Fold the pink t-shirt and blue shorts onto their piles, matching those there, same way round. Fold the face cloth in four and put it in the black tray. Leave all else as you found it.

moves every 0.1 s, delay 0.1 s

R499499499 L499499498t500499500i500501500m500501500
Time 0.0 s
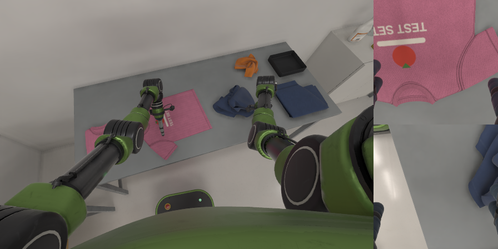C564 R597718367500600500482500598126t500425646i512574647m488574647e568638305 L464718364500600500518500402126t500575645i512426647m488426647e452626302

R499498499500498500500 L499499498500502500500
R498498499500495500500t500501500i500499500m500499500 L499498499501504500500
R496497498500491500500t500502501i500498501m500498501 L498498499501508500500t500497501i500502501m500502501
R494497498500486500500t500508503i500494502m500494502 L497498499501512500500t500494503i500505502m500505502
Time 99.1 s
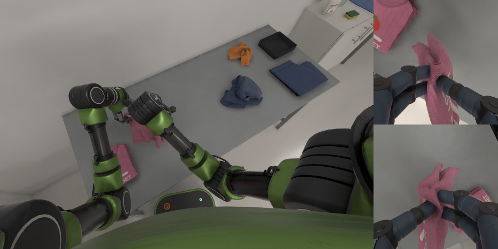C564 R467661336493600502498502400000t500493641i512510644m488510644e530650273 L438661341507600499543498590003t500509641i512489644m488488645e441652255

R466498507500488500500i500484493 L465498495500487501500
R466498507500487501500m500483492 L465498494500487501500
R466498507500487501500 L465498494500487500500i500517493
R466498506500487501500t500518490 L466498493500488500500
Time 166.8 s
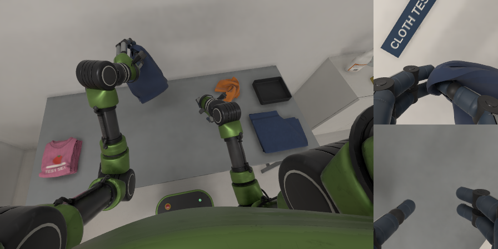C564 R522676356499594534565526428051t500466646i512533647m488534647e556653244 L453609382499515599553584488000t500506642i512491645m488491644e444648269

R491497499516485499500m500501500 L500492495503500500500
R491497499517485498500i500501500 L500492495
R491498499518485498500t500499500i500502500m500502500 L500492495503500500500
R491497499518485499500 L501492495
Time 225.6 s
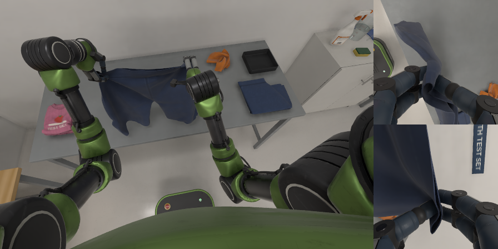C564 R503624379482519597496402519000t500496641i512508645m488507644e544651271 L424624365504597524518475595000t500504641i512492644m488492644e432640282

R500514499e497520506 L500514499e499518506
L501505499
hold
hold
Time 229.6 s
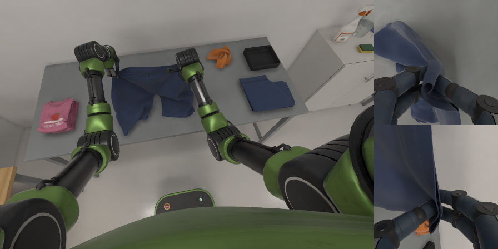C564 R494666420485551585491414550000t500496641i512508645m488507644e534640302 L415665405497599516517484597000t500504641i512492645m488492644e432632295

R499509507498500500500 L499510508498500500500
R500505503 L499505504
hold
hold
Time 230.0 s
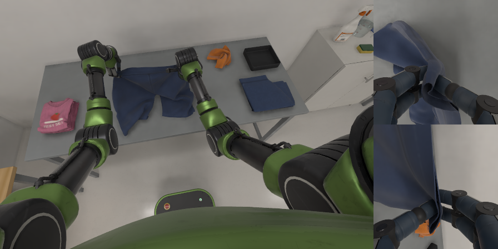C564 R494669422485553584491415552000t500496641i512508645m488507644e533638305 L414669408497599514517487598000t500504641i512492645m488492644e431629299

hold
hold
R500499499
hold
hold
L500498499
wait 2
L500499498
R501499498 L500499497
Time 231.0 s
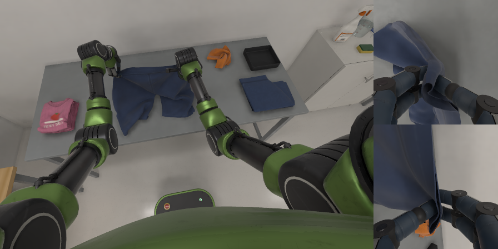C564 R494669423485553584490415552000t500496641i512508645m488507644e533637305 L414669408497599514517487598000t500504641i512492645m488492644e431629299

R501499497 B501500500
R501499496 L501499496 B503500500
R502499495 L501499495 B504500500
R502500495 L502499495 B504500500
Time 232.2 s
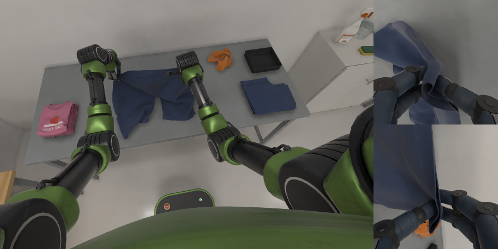C564 R495669417485553584491415552000t500496641i512508645m488507644e534640300 L415669403497599514517487598000t500504641i512492645m488492644e432633294

R503500487 L503499487 B510500500
R503499486 L503499486 B511500500
R503499485 L503499485 B511500500
R503499485 L503499484 B512500500
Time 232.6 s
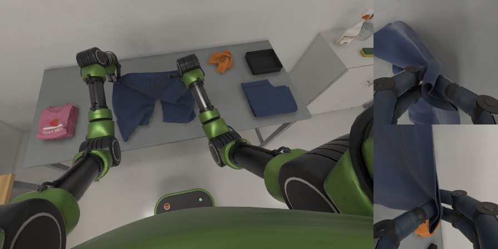C564 R496669413485553584490415552000t500496641i512508645m488507644e535642297 L416669399497599514517487598000t500504641i512492645m488492644e432635291

R504499484 L503499484 B513500500
R504500483 L503499483 B513500500
R504499483 L504500483 B513500500
R504499482 L504499482 B514500500
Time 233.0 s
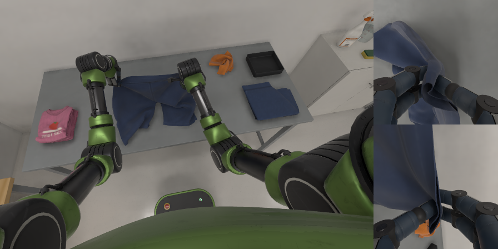C564 R496670408485553583490415552000t500496641i512508645m488507644e537645293 L417669394497599514517487598000t500504641i512492645m488492644e433638286

R504499481 L504498481 B515500500
R504499481 L504499481 B515500500
R504499481 L504499481 B515500500
R504499480 L504499480 B516500500
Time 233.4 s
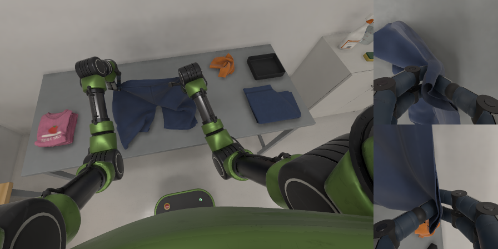C564 R498669402485553583491415552000t500496641i512508645m488507644e538647288 L418669388497599514517487598000t500504641i512492645m488492644e434641281

R504499480 L504499480 B516500500
R504500479 L504499479 B517500500
R505499479 L504499479 B517500500
R505500479 L504499479 B517500500
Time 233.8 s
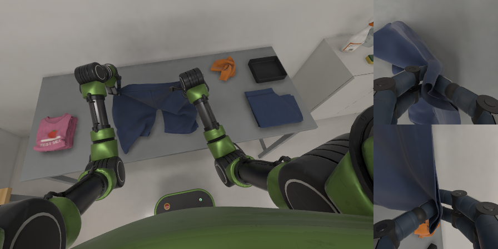C564 R499669395485553584490415552000t500496641i512508645m488507644e540649282 L419669381497599514517487598000t500504641i512492645m488492644e435644276

R505499479 L504499479 B517500500
R505499478 L504499477 B517500500
R505499478 L504499477 B518500500
R504499478 L505499477 B518500500
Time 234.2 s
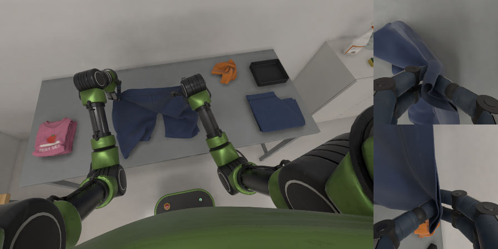C564 R500669387485553584491415552000t500496641i512508645m488507644e543651276 L421669373497599514517487598000t500504641i512492645m488492644e437648269

R504499478 L505499478 B518500500
R504499478 L504500478 B517500500
R505500477 L504499478 B518500500
R505499477 L504499477 B518500500
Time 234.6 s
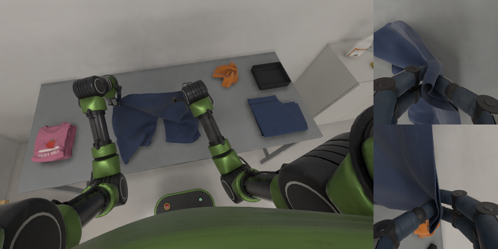C564 R501669381485553583490415552000t500496641i512508645m488507644e545652270 L422669366497599514517487598000t500504641i512492645m488492644e438649263

R505499477 L505499478 B518500500
R504499478 L504499478 B518500501
R504500478 L504499478 B518500501
R504500478 L504499478 B517500500
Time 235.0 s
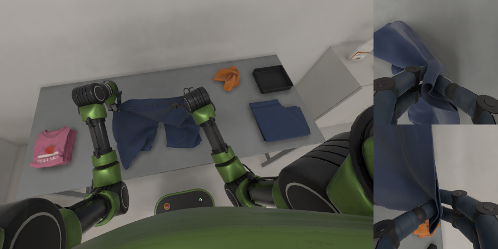C564 R503669373485553584491415552000t500496641i512508645m488507644e548653264 L423669359497599514517487598000t500504641i512492645m488492644e439651257

R505499478 L504499478 B517500499
R505499478 L504499478 B517500500
R505499479 L504499478 B517500500
R504500479 L504500479 B516500500
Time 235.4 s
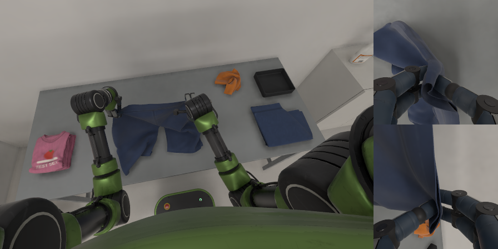C564 R504669365485553583491415552000t500496641i512508645m488507644e552654258 L425669351497599514517487598000t500504641i512492645m488492644e441653250

R504499480 L504499479 B516500500
R504499480 L504499480 B516500500
R504499480 L504499480 B516500500
R504500481 L504499481 B515500500
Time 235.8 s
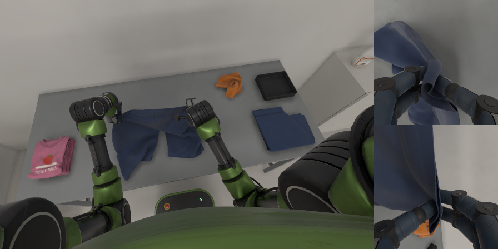C564 R505669359485553584491415552000t500496641i512508645m488507644e555654252 L426669345497599514517487598000t500504641i512492645m488492644e442654244

R504500481 L504500481 B515500500
R504499482 L503499481 B514500500
R504499482 L503499482 B514500500
R504499483 L503499483 B513500500
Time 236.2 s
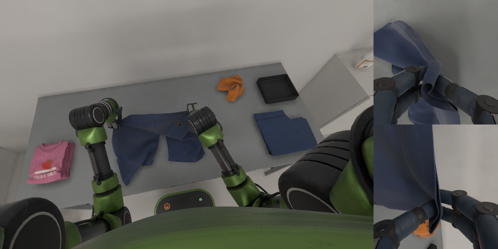C564 R506669353485553584490415552000t500496641i512508645m488507644e558653248 L427669339497599514517487598000t500504641i512492645m488492644e444654239

R504499483 L503499484 B513500500
R503499484 L503499484 B512500500
R503499485 L503499485 B512500500
R503500486 L503499485 B511500500
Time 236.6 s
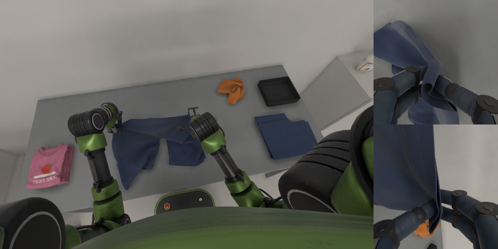C564 R507669348485553584491415552000t500496641i512508645m488507644e562653244 L428669334497599514517487598000t500504641i512492645m488492644e445654234

R503500486 L503499486 B510500500
R503500487 L502500487 B509500500
R502499487 L502499488 B509500500
R502499488 L502500488 B509500500
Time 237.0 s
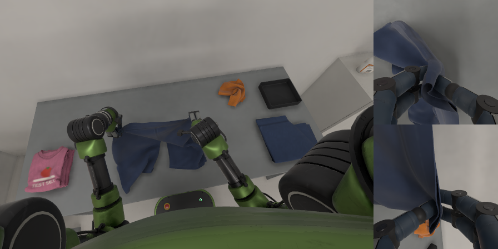C563 R508669344485553584491415552000t500496641i512508645m488507644e565652241 L429669330497599514517487598000t500504641i512492645m488492644e446653229

R502499490 L502499490 B508500500
R502499491 L502499491 B507500500
R502499491 L502499491 B506500500
R502499491 L502499491 B506500500
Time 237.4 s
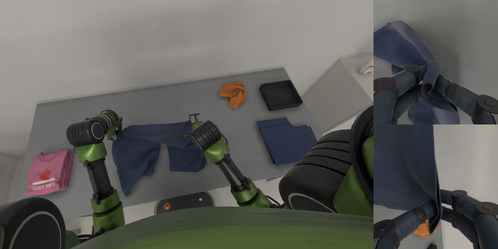C564 R509669341485553584491415552000t500496641i512508645m488507644e567651239 L429669327497599514517487598000t500504641i512492645m488492644e447653226

R502499492 L501499492 B505500500
R501500494 L501499494 B504500500
R501500495 L501499495 B503500500
L501499496 B502500500
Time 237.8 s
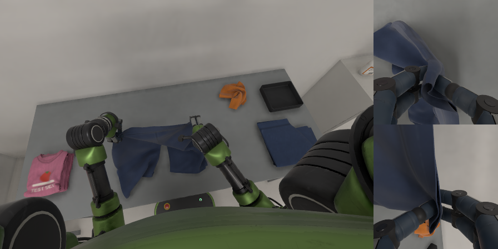C563 R509669339485553584491415552000t500496641i512508645m488507644e569650238 L429669324497599514517487598000t500504641i512492645m488492644e447653224

R501499497 L501499496 B502500500
R501499497
hold
hold
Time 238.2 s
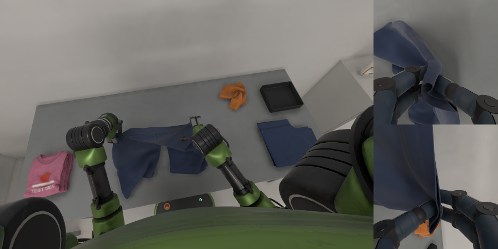C563 R509669338485553584491415552000t500496641i512508645m488507644e569650237 L430669324497599514517487598000t500504641i512492645m488492644e447653223

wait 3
R500501502 L500502502
R499504506499500500500 L499504506499500500500
R498507511498500500500 L498508511498500500500
R497510514496500499500 L497510514498500500500
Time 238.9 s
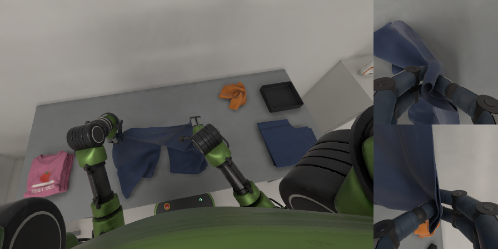C563 R509670339485553583491415552000t500496641i512508645m488507644e569650238 L430670325497599513517487598000t500504641i512492645m488492644e447653224

R496513518496500499500 L496513518497500499500
R496515520496500499500 L496515520
R496516521496500499500 L496516521497500499500
R496516520495500499500 L497517520497500500500
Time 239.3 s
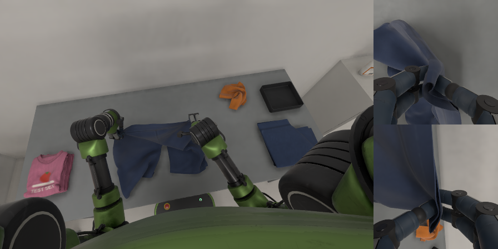C563 R508674345485557581490418556000t500496641i512508645m488507644e563652242 L428674331498599510517490598000t500504641i512492645m488492644e446654230

R497516519495500499500 L496516520497500500500
R497516519496500499500 L496517520498500500500
R497516520496500500500 L496517520498500500500
R496517520496500500500 L496517519498500500500
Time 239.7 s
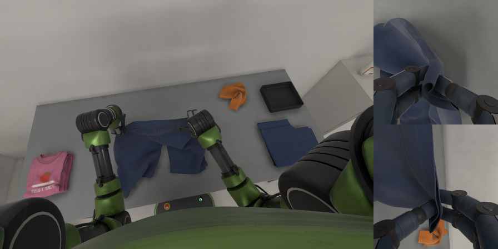C563 R507680352486561578489421560000t500496641i512508645m488507644e558653249 L427680338499600506517494598000t500504641i512492645m488492644e444654237

R496517520496500500500 L497517519498500500500
R496517519497500499500 L497517519498500499500
R497517518497500499500 L497518519498500499500
R497518518497500499500 L496518519
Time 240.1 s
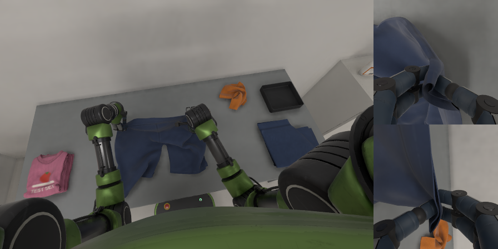C564 R505687359486565575489424564000t500496641i512508645m488507644e554654255 L426687345499600503517497599000t500504641i512492645m488492644e442654244

R497518518496500499500 L496518519499500500500
R497518518 L497518518498500500500
R497518518497500500500 L497518518
R497518518497500500500 L497519517499500500500
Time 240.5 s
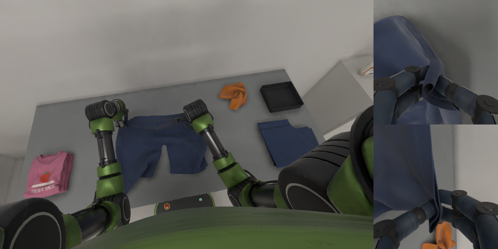C564 R504694366487568572488427567000t500496641i512508645m488507644e549654263 L425694352500600500517500599000t500504641i512492645m488492644e441653252

R497519517497500500500 L497519517499500500500
R497518517497500500500 L497519517
R497519517497500499500 L497519517499500500500
R497519517497500499500 L497519517
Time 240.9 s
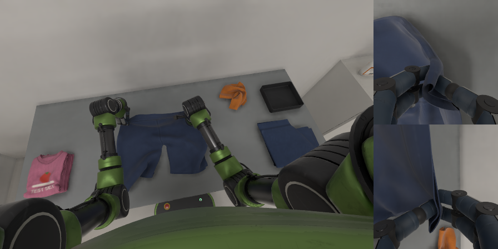C564 R503700372487570570488429569000t500496641i512508645m488507644e547653268 L424700358500600499517501599000t500504641i512492645m488492644e440652257

R497519517 L497519517499500500500
R497520516497500500500 L497519517
R498520516 L498520516499500500500
R498520516497500500500 L498520516
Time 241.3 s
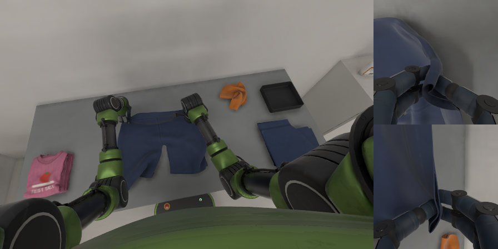C564 R501708378488573567487432572000t500496641i512508645m488507644e543651277 L422708364501600497517503599000t500504641i512492645m488492644e438649265

R498520516 L497520516
R497520516498499499500 L497521516500500500500
R497520516498499499500 L497521516499500500500
R497521515497500500500 L497521515
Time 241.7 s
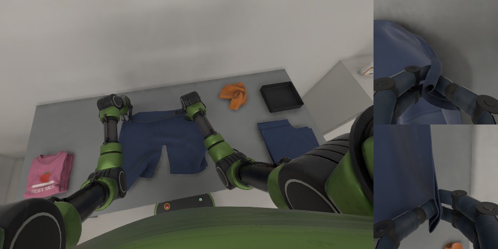C564 R501715384488575565487434574000t500496641i512508645m488507644e541649282 L421715370501600496517503598000t500504641i512492645m488492644e437647270

R498521515 L498521515
R498521515498500500500 L498521515
R498520513 L498520514
R498518512 L498518512500500500500
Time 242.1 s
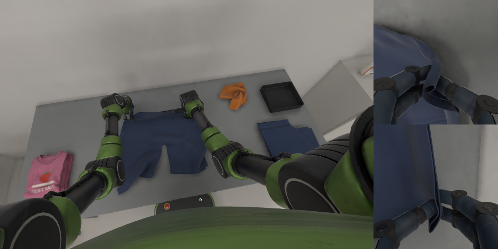C564 R500722389488577563486436575000t500496641i512508645m488507644e538646290 L421722375501600495517505598000t500504641i512492645m488492644e435644278

R499515509499500500500 L498514509
R499510506 L499510506
R500505503499500500500 L499505503
hold
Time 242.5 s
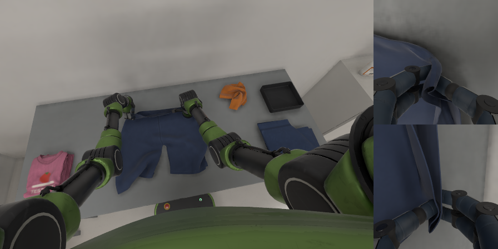C564 R499728393489577562486437576000t500496641i512508645m488507644e535643297 L420728379501600495517505598000t500504641i512492645m488492644e433639285

hold
L501499499
hold
hold
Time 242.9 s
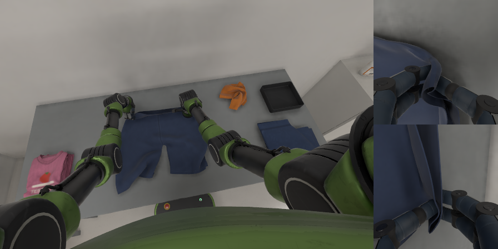C564 R499729394489578562486437576000t500496641i512508645m488507644e535642298 L420729380501600495517505598000t500504641i512492645m488492644e433639287

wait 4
Rt500515492i500485493m500486493 Lt500485492i500514493m500515493
R500500499t500513493i500487494m500488494 Lt500486493i500513494m500514494
Rt500512494i500488494m500489495 Lt500488494i500512495m500513495
R500500500t500505499i500494498m500495498 Lt500495499i500506498m500507498
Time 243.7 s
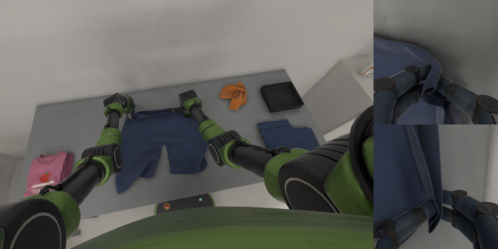C564 R499729394489578562486437576000t500496641i512508645m488507644e535642298 L420729380501600495517505598000t500504641i512492645m488492645e433639287

Rt500493503i500503501m500504501 L500499500501500500500t500508503i500497501m500497501
R500500501t500488504i500507502m500508502 L500499501502500501500t500512504i500493501m500493501
R500500501501500500500t500484503i500511501m500511501 L500500501503500501500t500516504i500490501m500489501
R500499502t500489502i500508501 L501500501504500501500t500511502m500491501
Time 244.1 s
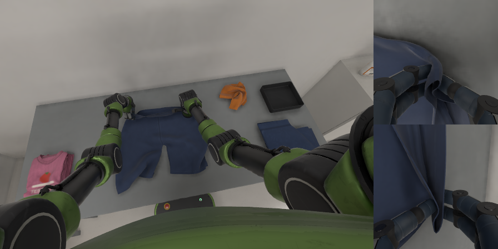C564 R499729394489578562486437576004t500490644i512511646m488511646e534642299 L419729380501600496517504598004t500510644i512489646m488489646e433639286

R500499503502500500500t500493501i500506500m500507500 L500499502504500501500t500507500i500493500m500493500
R500499504t500497500i500504500 L500498503505500501500i500496500m500496500
R500499504502500501500t500496500i500505500m500505500 L500498504505500501500t500504500i500495500m500495500
R500499504502500501500 L500499504506500501500
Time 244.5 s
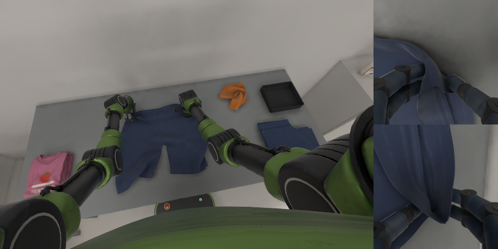C564 R499730395489577563486436575024t500479646i512520647m488520646e534641300 L419729381500600500517500599024t500521645i512480646m488480646e434640285

R500499505502500501500t500495500i500505500m500505500 L500499504506500501500t500505500i500495500m500495500
R499499506502500500500 L499499504507500501500
R499499508503500500500t500495500i500506500m500505500 L498499507508500502500t500506500i500494500m500495500
R498499512504500501500t500496500i500504500 L498499512511500502500t500504500i500496500
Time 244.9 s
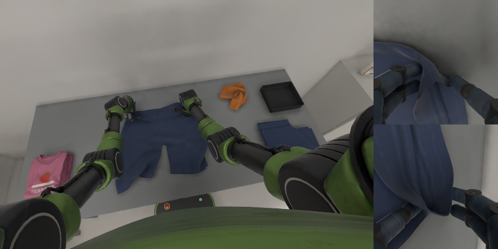C564 R498730397488575565487434574034t500474646i512525647m488525646e534640301 L419729383499600507517493598034t500526645i512475646m488475647e434641283

R497498516505500501500t500496500i500504500m500504500 L498498516513500502500t500504500i500496500m500496500
R496497520506500501500 L498498519515500502500
R496497521507500501500 L497496521516500503500
R496495523508500502500 L496494522517500503500
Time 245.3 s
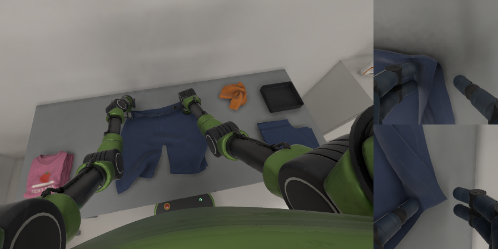C564 R497729404487571570487429570044t500469646i512530647m488530646e531636307 L418729390496597523517478596044t500531645i512470647m488470647e434641283

R497493522509500502500 L496492520516500503500
R497490518508500502500 L496490516513499503500
R498485511506500501500 L497485511510499502500
R499477504 L500477504
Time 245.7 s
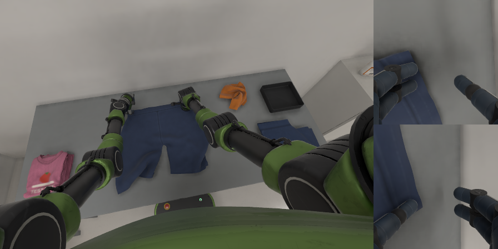C564 R496728411486564575489423563045t500469646i512530647m488530646e530632311 L417727396493592539518463591045t500532645i512470647m488470647e434640284

R501469497502500500500 L502468497
R502462491 L502460491
R503459488 L502458488499500500500
R503461487 L502461486
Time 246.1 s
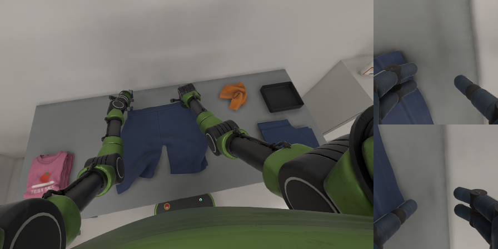C564 R496718411486562577489421561045t500469646i512530647m488530646e533638304 L417718397493590543518459589045t500532645i512470647m488470647e435644278

R503467487 L502468486498500500500
R504475487 L502476486
R505480486500501501500 L501481486498500500500
R506483485499502502500 L501484484498500500500
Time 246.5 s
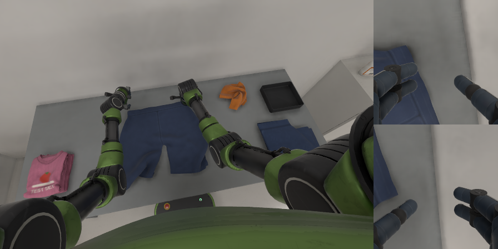C564 R496707407486562577489421561045t500469646i512530647m488530646e536643296 L417706393493591542518460590045t500532645i512470647m488470647e437647271

R507483485498503503500 L500485482498500500500
R509484484498503504500 L499486480498500500500
R511484483498504505500 L498486479497500500500
R513486482497505505500 L497487478497501500500
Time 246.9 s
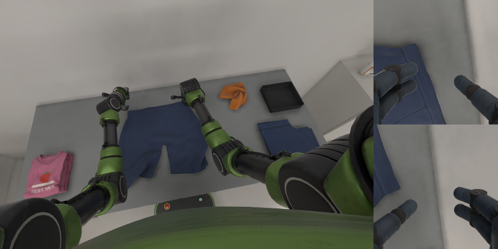C564 R499700402486563576494422563045t500469646i512530647m488530646e539647289 L417701386493592539518463591045t500532645i512470647m488470647e438650263

R514486482496506506500 L496487477497501500500
R516487481496506507500 L494488476497501500500
R517487480496507508500 L494489474497501499500
R518488479495508509500 L493489473496501499500
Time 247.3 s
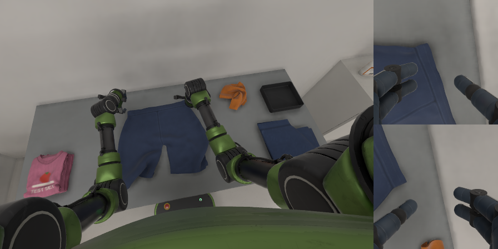C564 R504696395487565575504425566045t500469646i512530647m488530646e543649283 L415697379493593536519466592045t500532645i512470647m488470647e438651258

R520488479495509509500 L492490471496501500500
R521489478494510509500 L492490470496501500500
R523489477494510510500 L491492468496501500500
R524490476493511511500 L490492467495501499500
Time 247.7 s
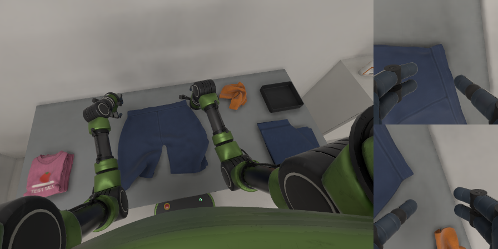C564 R510692389487568572517430569045t500469646i512530647m488530646e546651279 L413694370494594532520469593045t500532645i512470647m488470647e439652253

R525491476493512511500 L489493466495501499500
R526492475493513511500 L488493465495502500500
R528493474492514512500 L488494463495502500500
R529493473492515513500 L487494462495502500500
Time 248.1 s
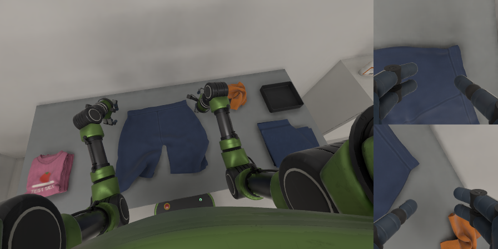C564 R518689381488572568535439571045t500469646i512530647m488530646e549652272 L409691359495596527521474594045t500532645i512470647m488470647e440653247

R530494472492516513500 L487495460494501499500
R531495471491517512500 L486496459494501499500
R532496471491517512500 L486497458494502499500
R531497472492517512500 L486497460494502500500
